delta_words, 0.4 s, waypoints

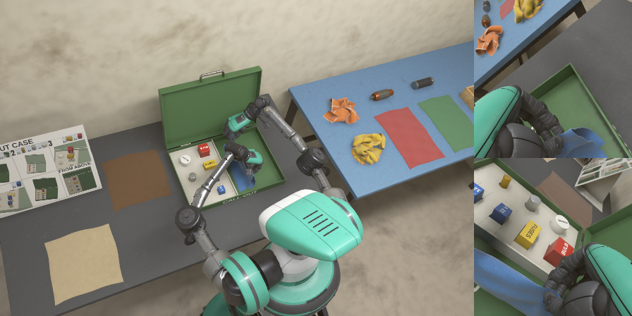R 166 1538 1104, -5 100 -3, -92 -6 -40, 0, tips 16 48 121, 21 61 124, 4 62 124, -12 59 122, -27 61 109. L 241 1535 932, -4 100 -2, -91 -5 -42, 0, tips 16 -45 121, 21 -58 126, 5 -55 124, -12 -52 122, -27 -54 109. Base. Camera 1637, 10 83 54, 99 -12 0

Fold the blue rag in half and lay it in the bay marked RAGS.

R right 3 down 1 away 2t501505498i499495499m500498499r500500500l500501500 L right 2 down 2 away 1t501492497i500510497m500503499r500499500l500499500 B500500500
